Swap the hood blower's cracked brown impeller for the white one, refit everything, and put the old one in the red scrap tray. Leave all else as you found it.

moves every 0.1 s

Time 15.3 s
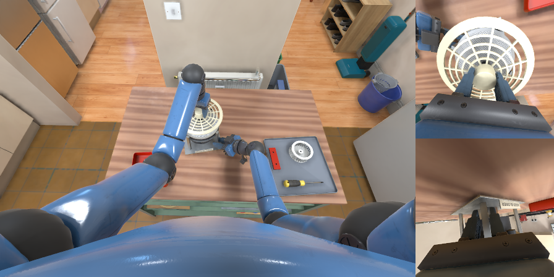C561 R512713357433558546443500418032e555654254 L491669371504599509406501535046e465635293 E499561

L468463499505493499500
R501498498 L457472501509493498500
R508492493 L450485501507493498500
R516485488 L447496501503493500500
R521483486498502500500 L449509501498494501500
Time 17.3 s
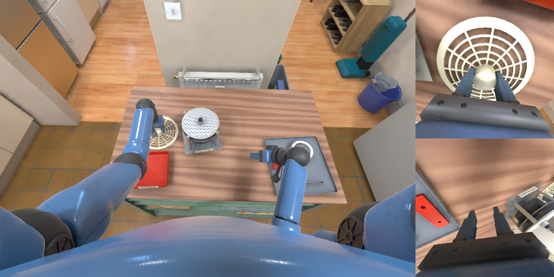C561 R558702333461584538408463488039e553655235 L435718376500600510400501491046e443637294 E499561

R523500489490515500500
R523500490490515500500
R522500490490516500500
R522500490491516499500
R522500489491516499500
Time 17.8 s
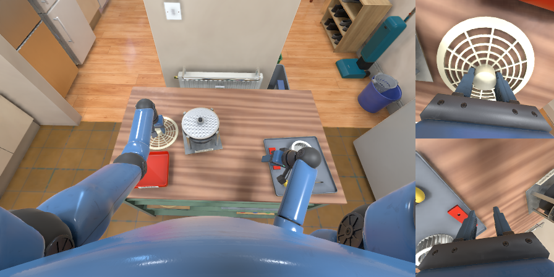C561 R571702327472590532410464523039e552655236 L435718376500600510400501491046e442637294 E499561

R522500490491516500500
R521500490492516499500
R521500490492516499500
R521500490492517499500
R520500490492517499500
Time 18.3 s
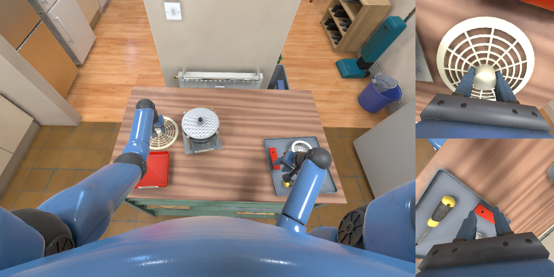C561 R583702321482595525422471555039e553655238 L435718376500600510400501491046e442637294 E499561

R520500490493517499500
R521500490493517499500
R521500490493517499500
R520500490493516499500
R519500490493517498500
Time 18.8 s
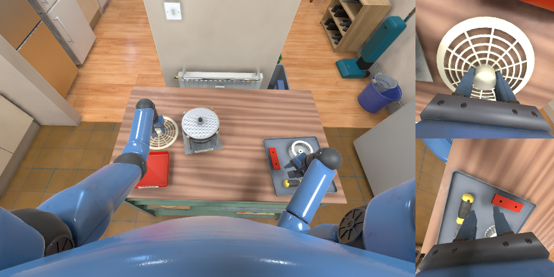C561 R594702315490598516444481581039e554655241 L435718376500600510400501491046e442637294 E499561

R519500490493517498500
R519499491494517498500
R519499491494517498500
R519499490494517498500
R518499490494517498500
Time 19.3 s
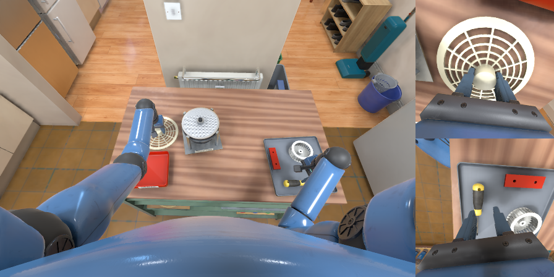C561 R604702310496600508470492595039e557655244 L435718376500600510400501491046e442637294 E499561

R517499491494517498500
R515499492495515498500
R509499495498508499500
hold
hold
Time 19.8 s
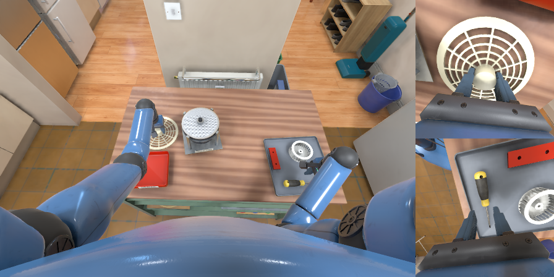C561 R611701306500600501494499600039e559655246 L435718376500600510400501491046e442637294 E499561

hold
R500500501
L501502500500500500516
hold
L501501500
hold
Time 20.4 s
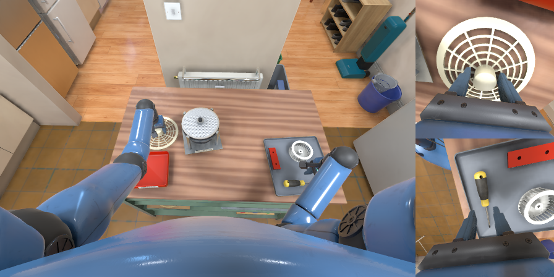C561 R611701306500600501493499600039e559655246 L435719376500600510400501491061e442637294 E499561

L500499500
hold
hold
hold
hold
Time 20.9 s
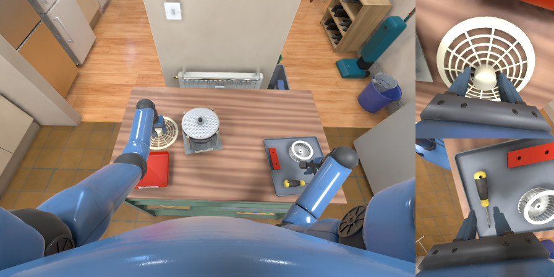C561 R611701306500600501493499600039e559655246 L435719376500600510400501491062e443637294 E499561

R498512500499501500500 L500487500
R496523500 L501474500500501500475
R497524500 L507464499499504500500
R499521500 L515457498498507500500
R500520500 L524457497498508500500
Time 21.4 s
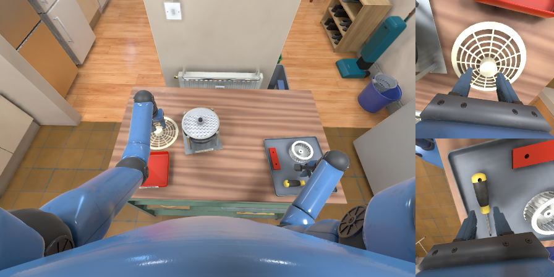C561 R610711306500600500494500600039e558655245 L439704375500600509400500496046e444639291 E499561

R500520500 L531461497498508500500
R500518500 L538466497497509500500
R500515500 L542469497497509500500
R500509500 L543473497498508500500
L544476496498508500500
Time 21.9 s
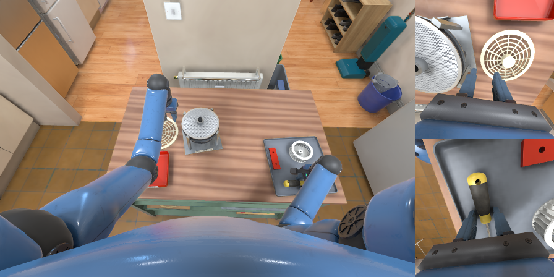C561 R610720306500600500494500600039e558655245 L459685373501600505401500512037e452638292 E499561

L546478496498508500500
L547479496498508500500
L547482496497509500500
L547485496498508500500
L539490497498506500500
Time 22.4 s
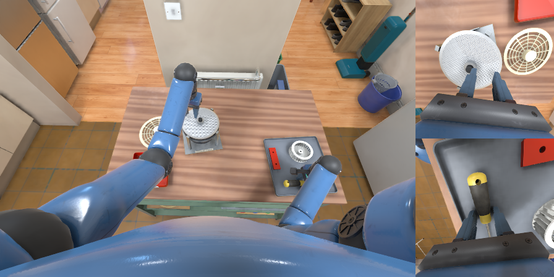C561 R610720306500600500494500600039e558655245 L485674371501600501404500528037e464634296 E499561

L528494497498505500500
L514497499
hold
L499500500
hold
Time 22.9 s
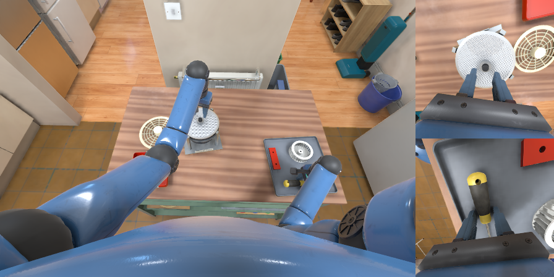C561 R610720306500600500494500600039e558655245 L493673371500600499405501532037e467631298 E499561

hold
hold
R500500500500500500461 L500508500
L499516499
L498519499
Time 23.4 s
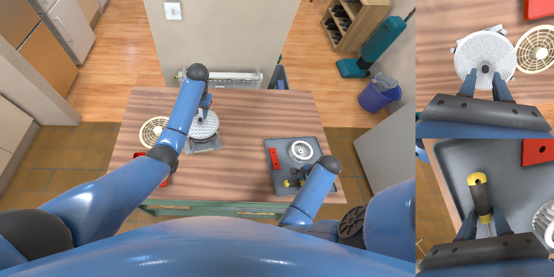C561 R610720306500600500494500600039e558655245 L493677371500600499405501532037e467632297 E499561

L499518500501500500500
L500515500
L500512499
L500507500
hold
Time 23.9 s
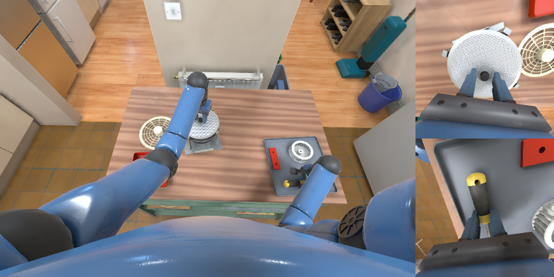C561 R610720306500600500494500600024e558655245 L493684371500600500405500532037e467633296 E499561

hold
L500499499500500500463
hold
L500500500
hold
hold
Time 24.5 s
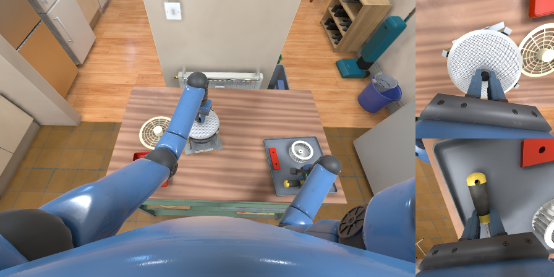C561 R610720306500600500494500600024e558655245 L493684371500600500405500532018e467633296 E499561

hold
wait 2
L500491500
L501481499500501500500
L504473498500502500500
L509470494500503500500
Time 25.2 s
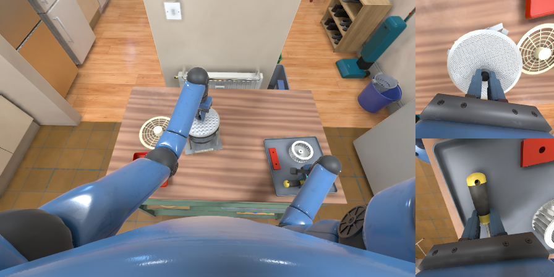C561 R610720306500600500494500600024e558655245 L493678370500600500406500534018e467633296 E499561

L520470486500505500500
R500497500 L532474478501506500500
R500487500 L539481473503507499500
R499475501502501501500 L541488472504507498500
R491468510506503504500 L542496470503507498500
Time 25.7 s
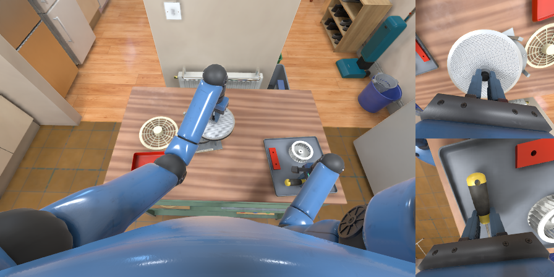C561 R609714306500600501495499600024e558655245 L510666359502600504410500544018e474635290 E499561

R481466521509505508500 L541503470500507499500
R473470531510505511500 L539510470497508501500
R468476538511506512500 L538516471496508503500
R466481541511506513500 L536524474497507502500
R465484541510505515500 L533531477499507500500
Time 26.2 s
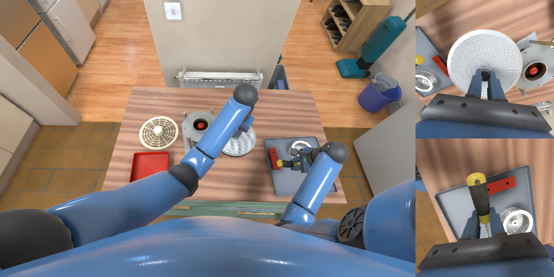C561 R595699323482596520507481598024e559655247 L532673343500600500417500556018e483635283 E499561

R464485541509505516500 L527537480500507500500
R463485541508505516500 L521542484500507500500
R463486540507505516500 L515545488500507499500
R464487541506505517500 L511547492500507499500
R464487541504504518500 L506546496500507500500
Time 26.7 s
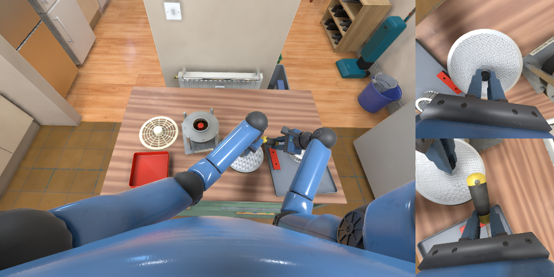C561 R577692344459585534522472594024e562654255 L543695335500600500425500566018e487636279 E499561

R466487539504503517500 L503542498500506500500
R472488532503503515500 L501531500
R479490522502502511500 L500520500
R489494511501501506500 L499509500
R497498503
